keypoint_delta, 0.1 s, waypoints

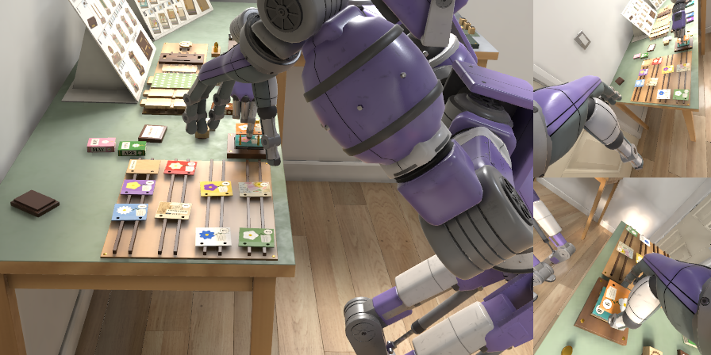R -9 626 1332, 0 100 -2, -3 -2 -100, 34, tips 15 14 124, 16 81 125, 6 44 68, -10 41 60. L -17 353 719, 0 100 1, 68 0 -73, 96, tips 15 12 123, 21 -106 124, 4 -106 125, -13 -107 122. Base. Camera 676, 2 49 87, 100 -4 0

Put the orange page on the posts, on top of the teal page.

R499509500499499486500500515t501504500i500495500m500500501r500499501 L500500501500500500499501498 B500500500
